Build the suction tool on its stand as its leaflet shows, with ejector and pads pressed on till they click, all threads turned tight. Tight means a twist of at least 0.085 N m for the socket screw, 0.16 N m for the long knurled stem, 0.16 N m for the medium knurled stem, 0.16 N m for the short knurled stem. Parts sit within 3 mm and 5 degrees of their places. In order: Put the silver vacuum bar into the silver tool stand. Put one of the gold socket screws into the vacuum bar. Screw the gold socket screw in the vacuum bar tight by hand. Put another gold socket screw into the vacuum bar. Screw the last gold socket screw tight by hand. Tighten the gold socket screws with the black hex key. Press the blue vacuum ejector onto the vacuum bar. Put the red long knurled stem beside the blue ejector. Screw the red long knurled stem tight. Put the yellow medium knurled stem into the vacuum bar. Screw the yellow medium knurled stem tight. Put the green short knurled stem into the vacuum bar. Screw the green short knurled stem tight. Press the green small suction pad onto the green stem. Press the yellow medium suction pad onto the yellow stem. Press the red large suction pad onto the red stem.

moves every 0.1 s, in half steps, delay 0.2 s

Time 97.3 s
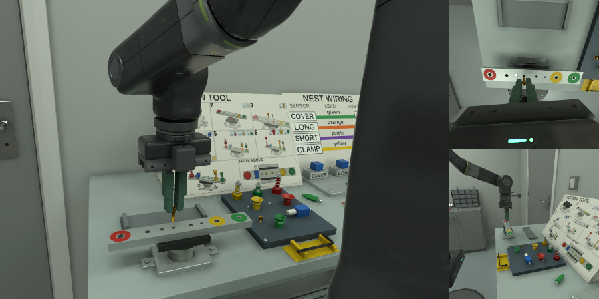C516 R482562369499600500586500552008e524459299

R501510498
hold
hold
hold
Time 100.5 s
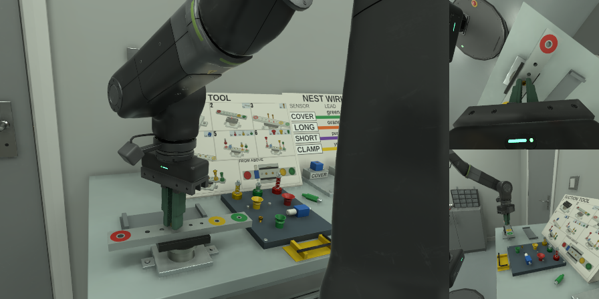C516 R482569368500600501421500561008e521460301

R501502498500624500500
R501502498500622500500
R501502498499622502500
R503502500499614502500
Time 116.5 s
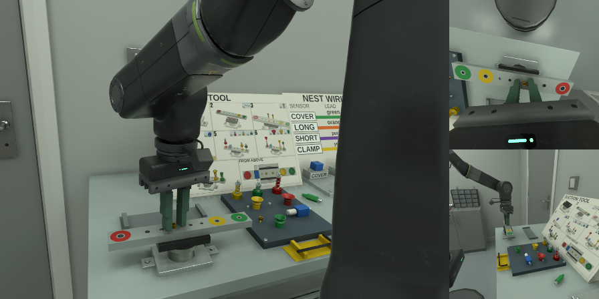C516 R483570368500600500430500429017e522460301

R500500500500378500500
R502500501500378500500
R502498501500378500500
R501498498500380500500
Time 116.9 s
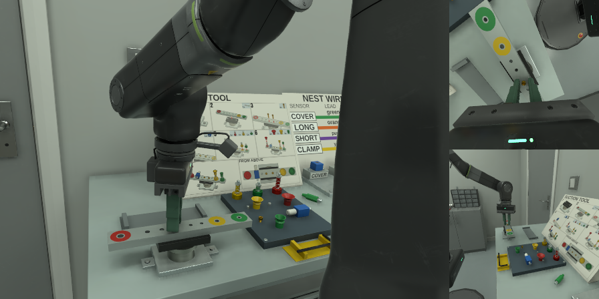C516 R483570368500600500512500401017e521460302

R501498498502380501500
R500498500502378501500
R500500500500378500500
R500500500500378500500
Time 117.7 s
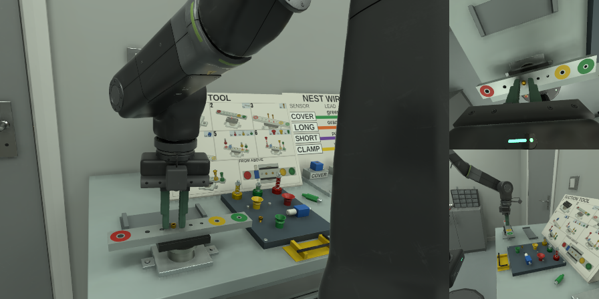C516 R482570369500600500595500532017e521460302

R503500500502496501500
hold
R500498500500500500500
R500498500
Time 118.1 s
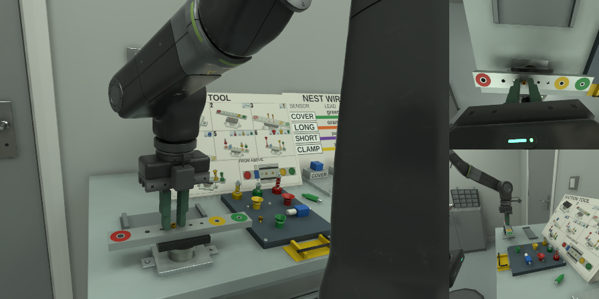C516 R482570369500600500585500552017e521460302

hold
hold
hold
R501500498500520500483
R501500498500542500500
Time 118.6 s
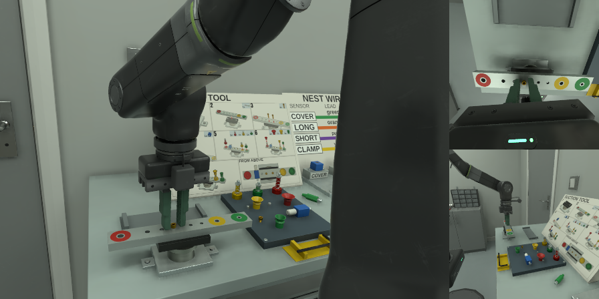C516 R482569369500600500585500552017e521460302

R501498498500564500500
R501498498500584500500
R503498500500602500500
R503498500500614500500
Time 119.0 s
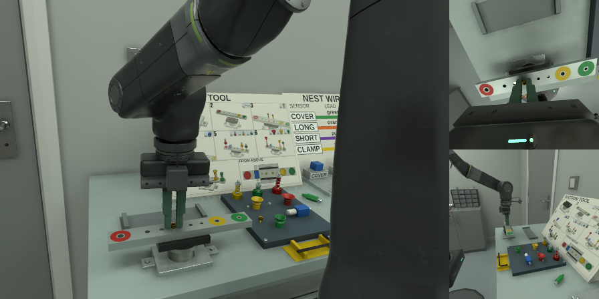C516 R482570369500600500598500519009e521460302

R503498500500620500500
R504498498500622500500
R504498498500622500500
R504498498500622500500
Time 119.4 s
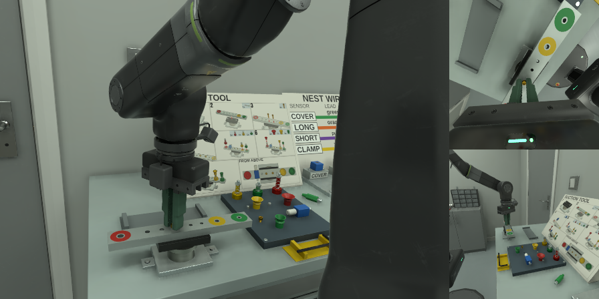C516 R482570369500600500579500439009e521460302

R503498497500622500500
R503498497500620500500
R504498495500620500500
R504498495500622500500
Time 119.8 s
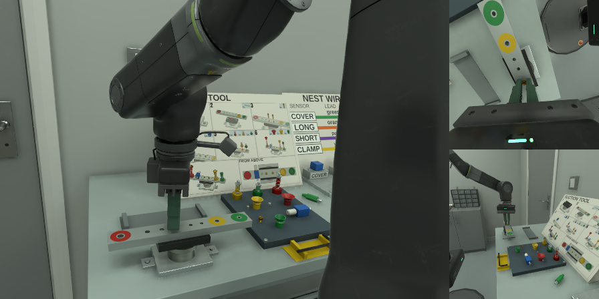C516 R482570369500600500501500400009e521460302

R504498495500622500500
R504498495498620499500
R501498496498620499500
R501498496500622500500
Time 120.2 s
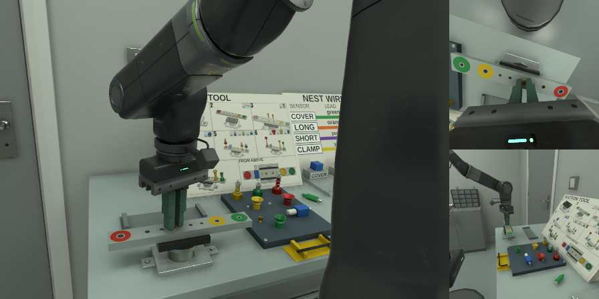C516 R482570369500600501423500436009e522460301

R501498496500622500500
R501498496499622502500
R501498496499622502500
R501498496499620502500
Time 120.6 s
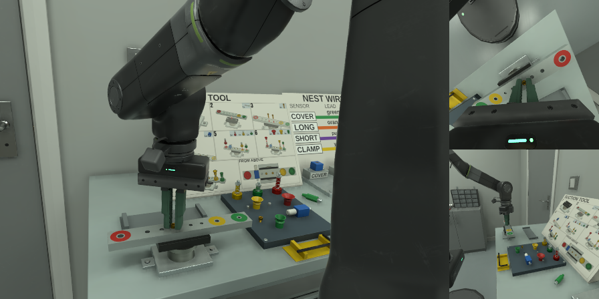C516 R482570369500600501402500521009e521460301

R500498497500620500500
R500498497500622500500
R500498497499622502500
R500498497499622502500
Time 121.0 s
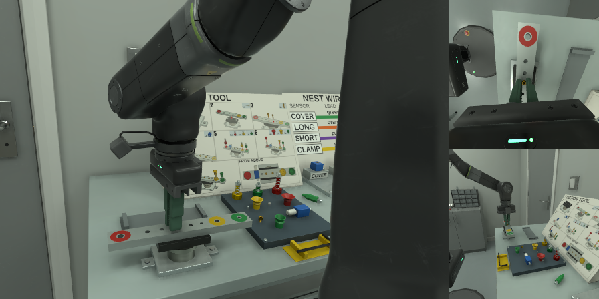C516 R482570369501600500455500589009e521460302

R501498498500622500500
R501498498500612500500
R501498498500570500500
R501498498500526500500
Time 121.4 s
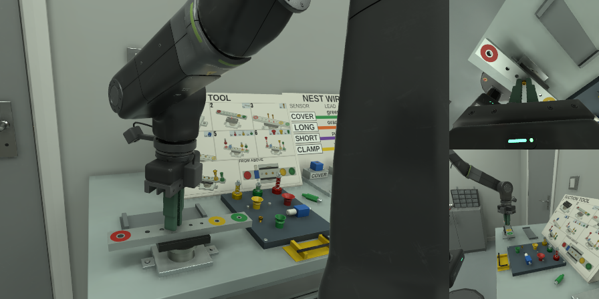C516 R482570369500600500542500591009e521460302

hold
hold
R500498497500482500510
R500498497500460500509
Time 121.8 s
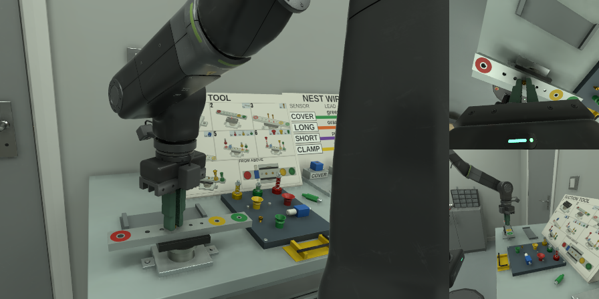C516 R482570369500600500560500580009e521460302

R500498497500434500500
R501498498500414500500
R501500498500398500500
R501500498500390500500
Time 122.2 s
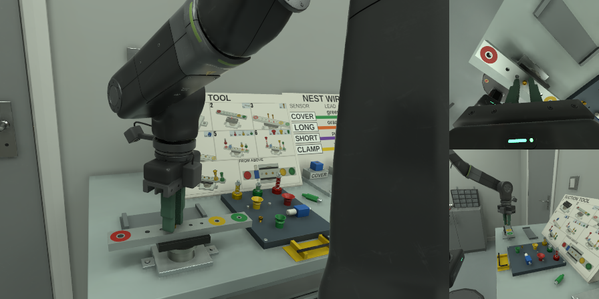C516 R482570368500600500527500596019e521460302

R501498498500384500500
R501498498500382500500
R503500497500382500500
R503500497500384500500
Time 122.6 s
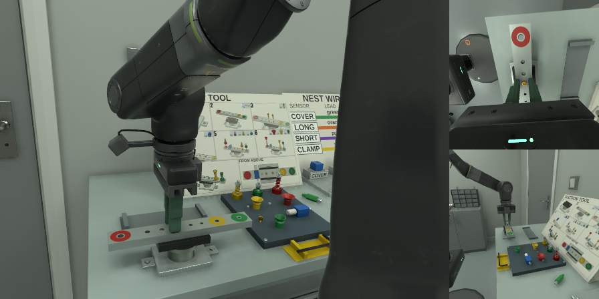C516 R482570368500600500448500586018e521460302

R501498498500384500500
R503498500500382500500
R503500500500382500500
R503500500500382500500
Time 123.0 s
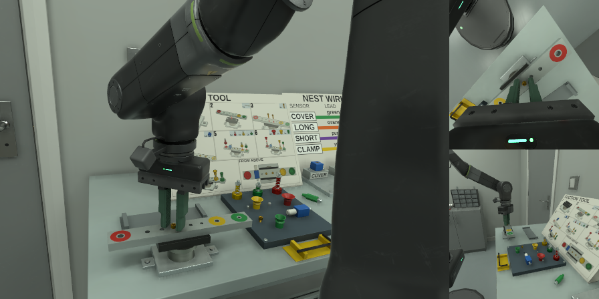C516 R482570368500600501401500516018e521460301

R503500500498382499500
R503498500500384500500
R501498498500384500500
R501498498500382500500
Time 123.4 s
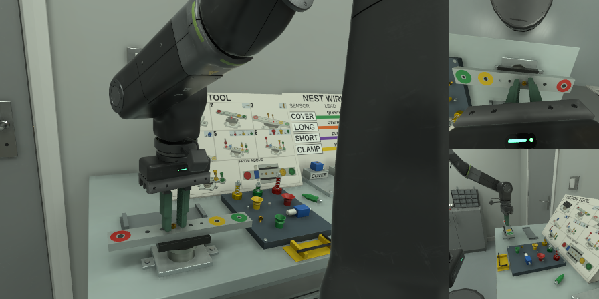C516 R483570368500600500424500435018e521460302

R500500500500382500500
R502500501500382500500
R502500501500382500500
R500498500500384500500
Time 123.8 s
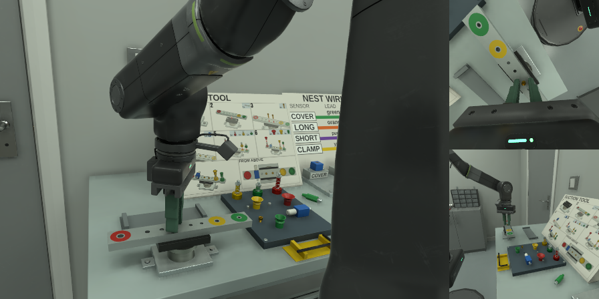C516 R483570368500600500501500400018e521460302

R500498500500384500500
R500498500502382501500
R500500500502382501500
R501500498500390500500
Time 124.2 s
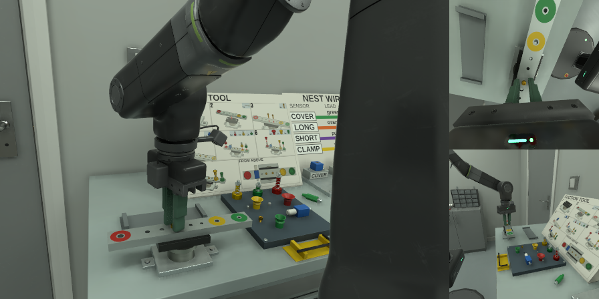C516 R482570369500600500577500436018e521460302

R501498498500432500500
R500498500500476500500
hold
R501500498500500500500
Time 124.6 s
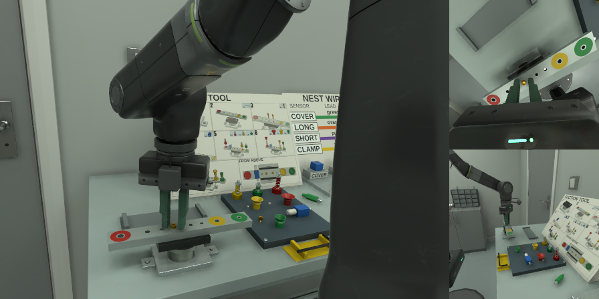C516 R482570369500600500600500493018e521460302

hold
R501498498502504501482
R501498498500518500500
R501500498500538500500
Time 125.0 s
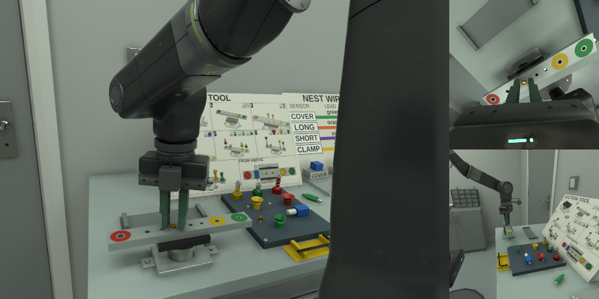C516 R482570369500600500600500493018e521460302

R501500498500564500500
R504500498500584500500
R504500498500602500500
R504500498500612500500
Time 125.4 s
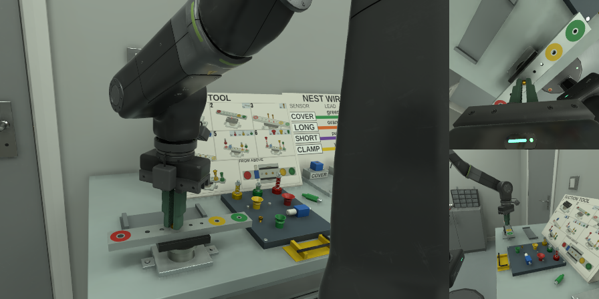C516 R482570369500600500591500459008e521460302

R504500498500616500500
R504500498500616500500
R503500497500618500500
R504500495500618500500
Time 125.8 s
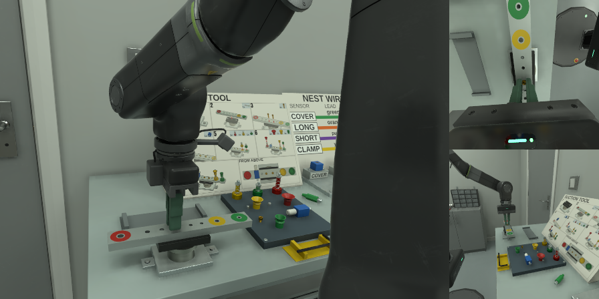C516 R482570369500600500532501405008e521460302

R504500495500618500500
R504500495497616500500
R504500495497616500500
R502500494500618500500
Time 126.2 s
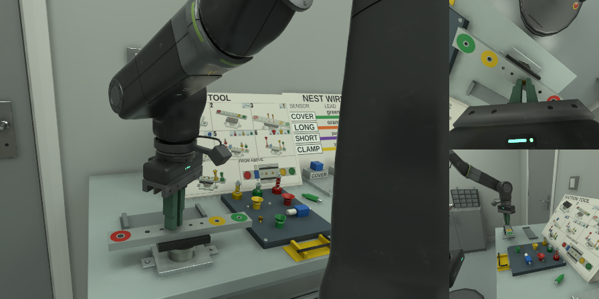C516 R482570369500600501448501414008e522460301

R501500496500618500500
R501500496497618500500
R501500496497618500500
R501500496499618502500
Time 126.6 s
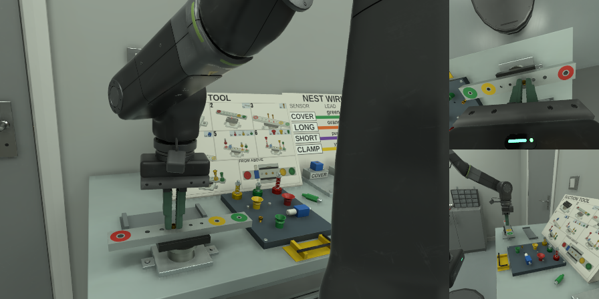C516 R482570369500600501401500484008e521460301

R501500496500616500500
R501500496500616500500
R500500497499618502500
R500500497499618502500
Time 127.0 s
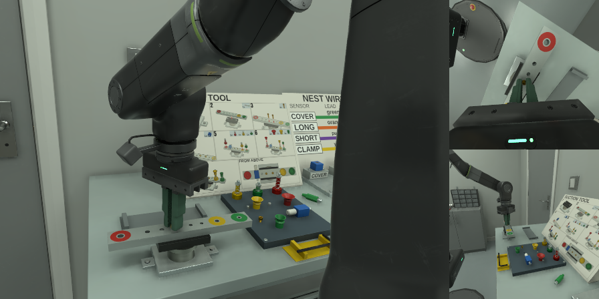C516 R482570369500600501424500565008e521460302

R500500497500618500500
R501500498500618500500
R501500498500620500500
R503500497500612500500
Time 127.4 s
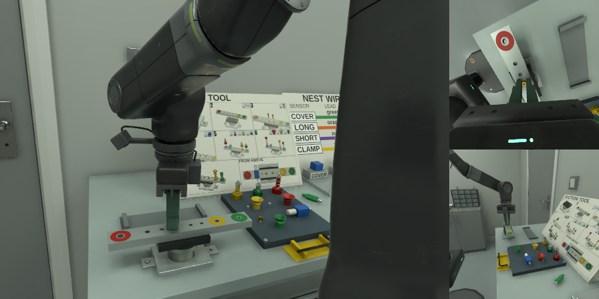C516 R482570369500600500500500600009e521460302

R503500497500570500500
R503500497500526500500
hold
hold
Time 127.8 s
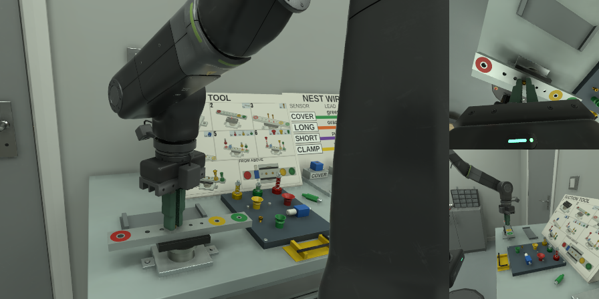C516 R482570369500600500559500581008e521460302

R501500498500500500510
hold
hold
hold
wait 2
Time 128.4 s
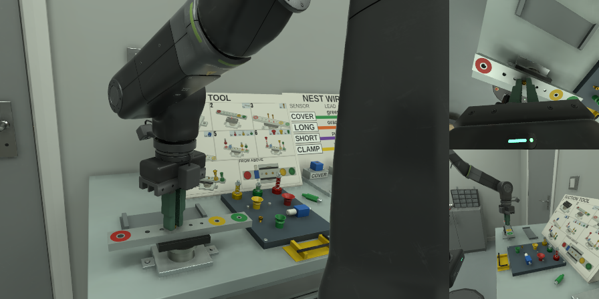C516 R482570369500600500560500580018e521460302

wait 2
R501488498500500500507
R503476500500494500500
R513470509500468500500
R527472518500438500500
R543480530500412500500
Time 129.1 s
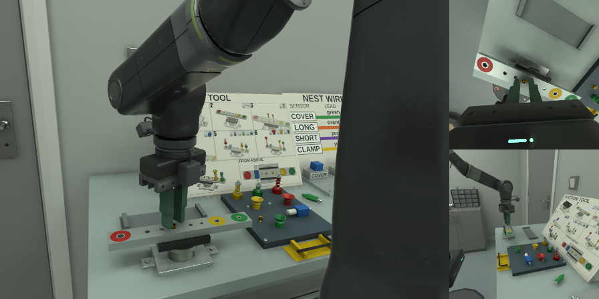C516 R482568369500600500559500581018e522460301

R555488540500396500500
R561496545500390500500
R561502545500388500500
R561506545500388500500
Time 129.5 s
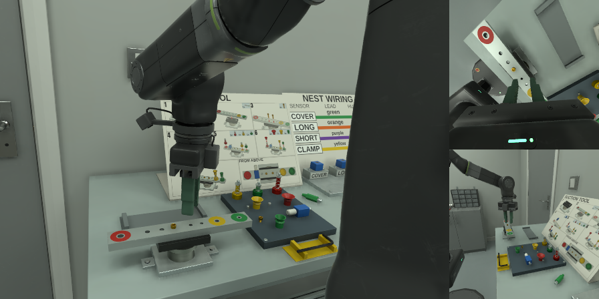C516 R490563375500600500503500600025e525459302

R561510545501388498500
R561512545501388498500
R560512544500386500500
R560516544500386500500
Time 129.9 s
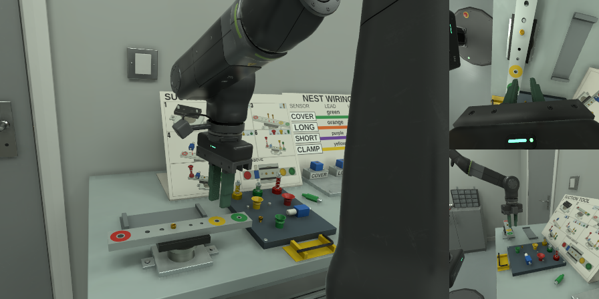C516 R504565385500600500429500570025e527460307

R560518544501388498500
R558520543501390498500
R554520539501394498500
R543522529501412498500
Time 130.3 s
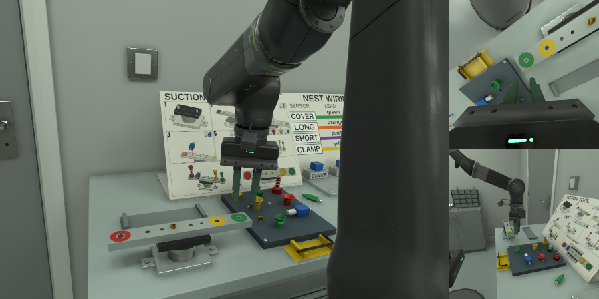C516 R517568394500600500400500495025e529463315

R528520519501434498500
R513512509500464500500
hold
hold
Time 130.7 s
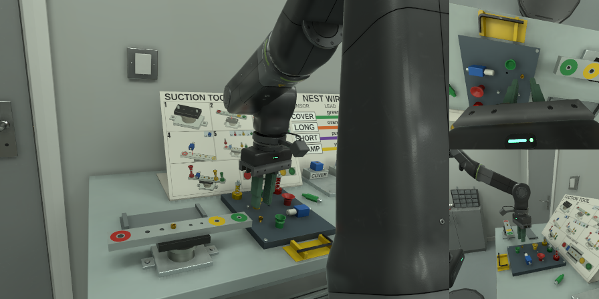C516 R526573401500600500424500435025e530465322

hold
hold
hold
R500500497
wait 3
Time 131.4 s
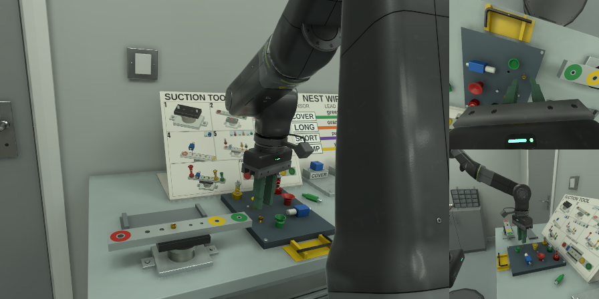C516 R526573401500600500427500432025e530466323

R498516499
R500534500
R500538500
R500530500
R500516497
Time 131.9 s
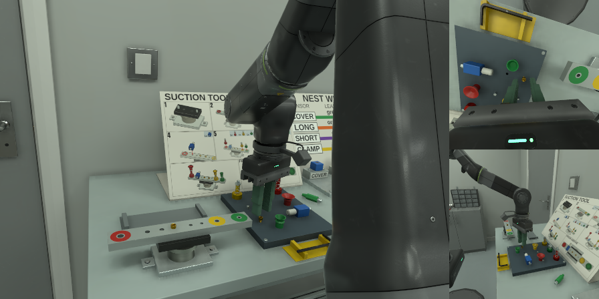C516 R526578402500600500427500432025e530467325

hold
R500498497
hold
R501500498500500500475
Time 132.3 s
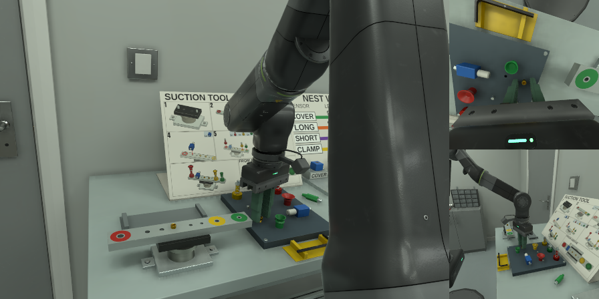C516 R526581402500600500427500432025e529468327

R501498498
hold
hold
hold
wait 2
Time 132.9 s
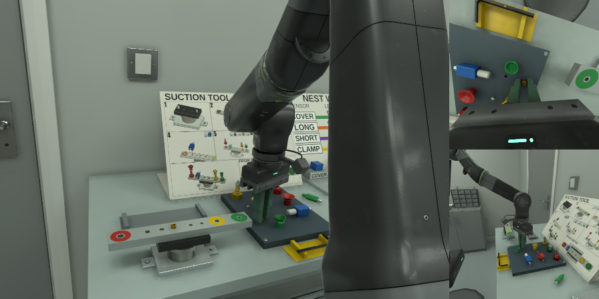C516 R526581402500600500427500432009e529468327

hold
R500474497
R500450497500494500500
R495442493502470501500
R486450488500440500500
R474452478501414498500
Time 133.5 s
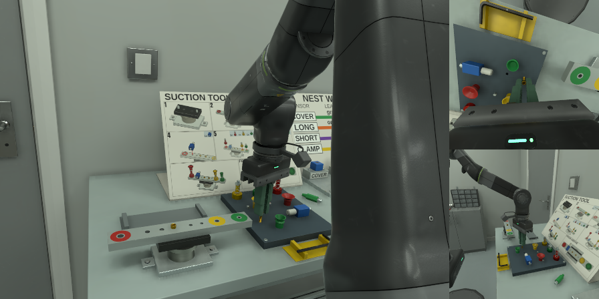C516 R526576402500600500428500430009e530466325

R464452469501400498500
R456458459500394500500
R451464455500394500500
R449470455500392500500
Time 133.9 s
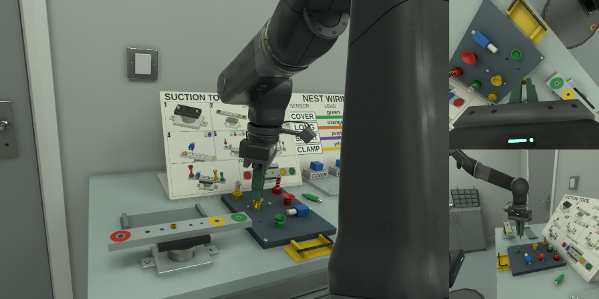C516 R521566398500600501478501402009e530463316

R447476454498392499500
R447482454497392500500
R446484453499392502500
R447488451499392502500
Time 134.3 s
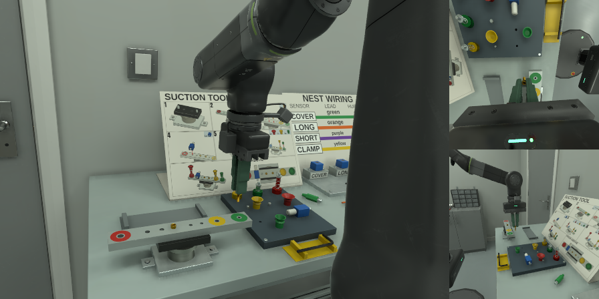C516 R510560389501600500554500416009e529460307

R447492451500394500500
R446500453500394500500
R449508455499398502500
R465518467499416502500
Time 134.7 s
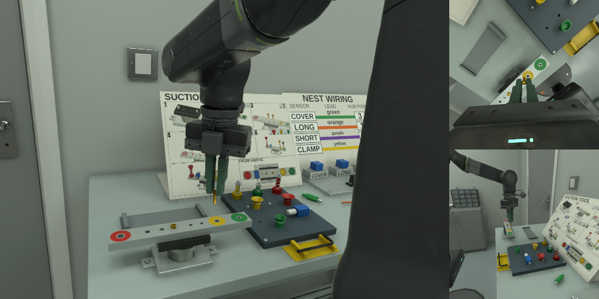C516 R498557379501600500598499480009e528459301

R480522480499440502500
R491514492499468502500
hold
hold
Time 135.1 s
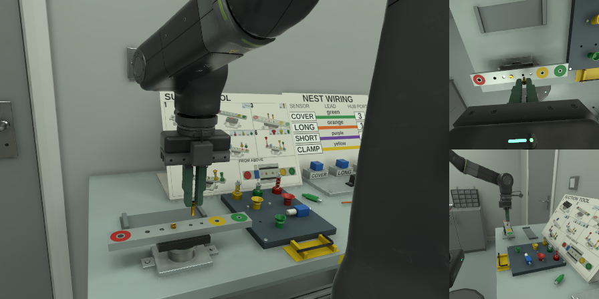C516 R490560372500600500591500541009e526459299

R501500498
R501502498
R501508498
R503516500
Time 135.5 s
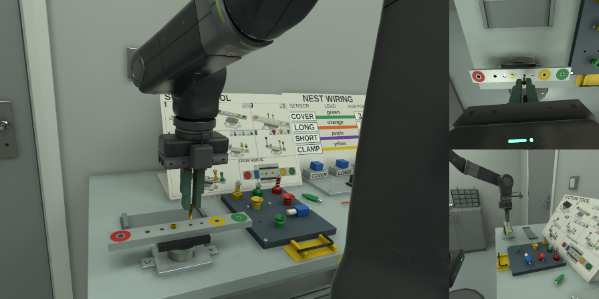C516 R489561372500600500589500545009e526459299

R502520501
R500518500
R501510498
R501504498503500500500
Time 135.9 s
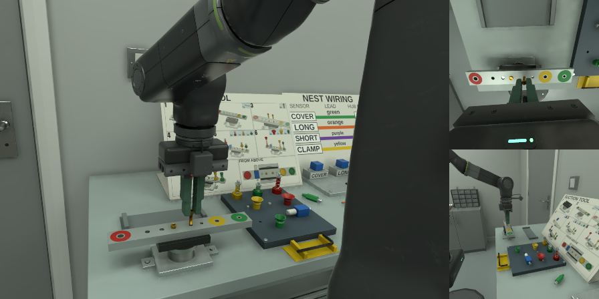C516 R490565372500600499589500545009e525459300

hold
hold
hold
hold
